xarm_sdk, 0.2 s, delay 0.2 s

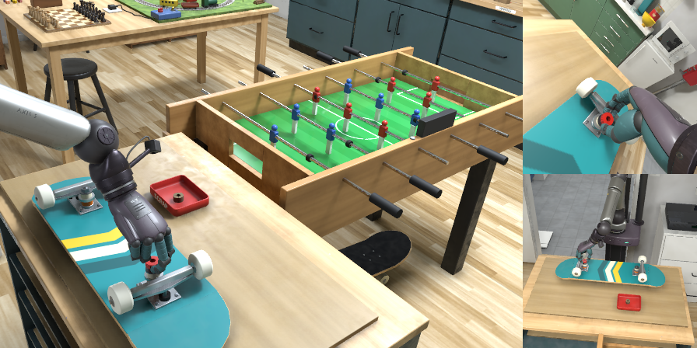R 499 -135 115, 0 2 -100, 27 -96 -1, 17, tips 15 31 124, 24 63 125, 6 63 125, -11 43 56, -22 42 51. Camera 196 -854 774, 51 69 -52, 82 -57 6
arm.set_servo_cartesian([498.6, -135.1, 115.4, -179.1, -0.4, 15.9])
arm.set_gripper_position(153)
arm.move_thumb(15.0, 30.5, 124.3)
arm.move_index(24.2, 62.6, 125.4)
arm.move_middle(5.6, 63.0, 125.4)
arm.move_ring(-10.5, 42.6, 55.8)
arm.move_little(-22.1, 42.1, 50.9)

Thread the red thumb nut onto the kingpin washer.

arm.set_servo_cartesian([499.3, -134.1, 115.5, -180.0, 0.0, -44.2])
arm.set_gripper_position(21)
arm.move_thumb(17.6, 42.2, 121.2)
arm.move_index(22.9, 56.4, 123.7)
arm.move_middle(6.3, 58.6, 123.3)
arm.move_ring(-10.7, 42.8, 55.6)
arm.move_little(-21.7, 42.1, 50.8)
